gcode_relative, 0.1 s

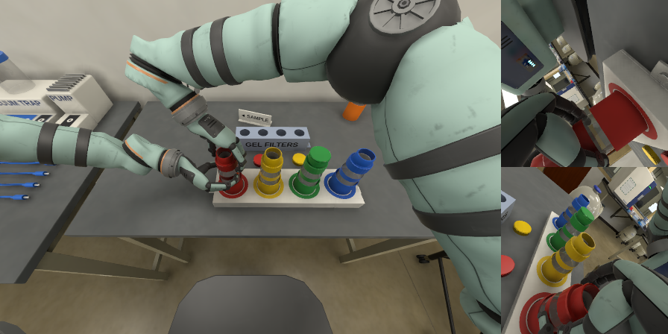R 413 56 141, 0 0 -100, -50 -87 0, 58, tips 12 4 105, 18 74 105, 3 74 106. L 408 55 93, 47 -83 -29, 87 49 0, 41, tips 12 -9 105, 17 -63 105, 3 -63 105. Base. Head 0 43. Camera 174 3 440, 59 0 -81, 0 -100 0

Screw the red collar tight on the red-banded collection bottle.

T1 G91 G1 X0.6 Y0.1 Z0.3 A0.0 B0.1 C11.3 S58.4
T2 G91 G1 X0.0 Y0.0 Z0.0 A0.0 B0.0 C0.0 S26.2
